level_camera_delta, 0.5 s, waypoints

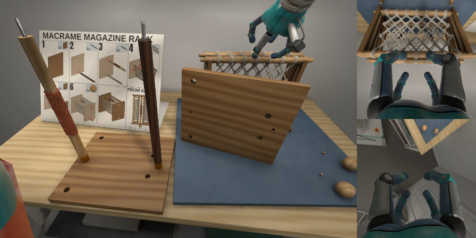R 377 -23 -43, 21 94 28, 96 -24 10, 46, tips 0 -30 123, 29 0 123, 0 30 123, -30 0 123. L 227 125 486, 0 81 59, -70 42 -57, 55, tips 0 34 124, 34 0 123, 0 -34 123, -34 0 124. Base. Head 42 37. Camera 377, 0 60 80, 100 0 0

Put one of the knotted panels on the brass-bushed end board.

R500500500500500500499t500500499i500500500m500500500r500500500 L504541525500502501501t500500500i500500500m500499501r500500500 B500500500
